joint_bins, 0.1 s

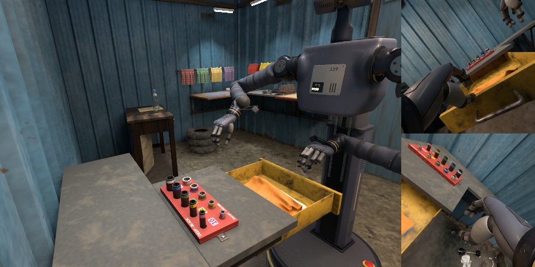R joints 17 72 -44 137 13 -59 67, 443 -258 880, 23 2 -97, 97 9 23, 40, tips 15 19 124, 23 74 125, 7 74 125, -10 40 66, -22 39 59. L joints 1 25 -99 118 -84 -97 89, 239 19 806, 70 -1 -72, -72 1 -70, 21, tips 15 -29 125, 23 -65 125, 7 -65 125, -10 -40 66, -21 -39 59. Torso joints 685. Base. Camera 975 490 1207, -47 -83 -29, -86 51 -5

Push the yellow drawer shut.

126 135 130 127 128 136 132 108 128 128 128 128 128 128 128 128 128 128 128 128 128 128 128 121 126 131 122 122 130 131 58 128 128 128 128 128 128 128 128 128 128 128 128 128 128 128 128 128 128 128
